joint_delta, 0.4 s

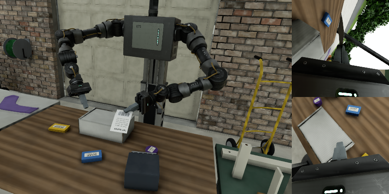R joints 75 36 -100 87 -32 2 -111, 606 -130 140, 24 59 -77, 93 -38 0, 0. L joints 46 39 -88 101 22 -28 -19, 617 114 172, 82 -50 -28, 37 8 93, 0. Torso joints 828. Base. Camera 1299 457 531, -88 -33 -35, -37 93 7

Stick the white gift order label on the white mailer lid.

R500500500499500500500501 L467413470534572450387499 B500500500
